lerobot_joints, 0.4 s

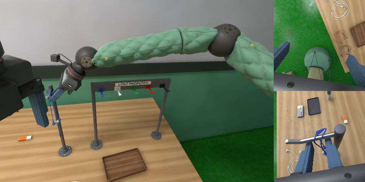R joints 115 25 -127 68 -52 35 -10, 1096 -126 382, 53 41 -74, 61 -79 0, 23. L joints 123 33 -105 82 -64 97 -133, 851 164 557, 0 0 -100, 0 -100 0, 110. Torso joints 695. Camera 628 247 774, 27 -80 -54, -92 -38 9
{"right_j1.pos": 115.2, "right_j2.pos": 24.8, "right_j3.pos": -126.8, "right_j4.pos": 67.6, "right_j5.pos": -51.9, "right_j6.pos": 35.0, "right_j7.pos": -9.8, "right_grip.pos": 21, "left_j1.pos": 123.0, "left_j2.pos": 32.5, "left_j3.pos": -105.1, "left_j4.pos": 81.8, "left_j5.pos": -63.9, "left_j6.pos": 97.0, "left_j7.pos": -132.6, "left_grip.pos": 100, "t1.pos": 694.8}

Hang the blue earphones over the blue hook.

{"right_j1.pos": 115.2, "right_j2.pos": 24.8, "right_j3.pos": -126.7, "right_j4.pos": 67.4, "right_j5.pos": -51.8, "right_j6.pos": 35.1, "right_j7.pos": -9.9, "right_grip.pos": 4, "left_j1.pos": 122.9, "left_j2.pos": 32.5, "left_j3.pos": -105.1, "left_j4.pos": 81.8, "left_j5.pos": -63.9, "left_j6.pos": 97.0, "left_j7.pos": -132.6, "left_grip.pos": 100, "t1.pos": 694.8}
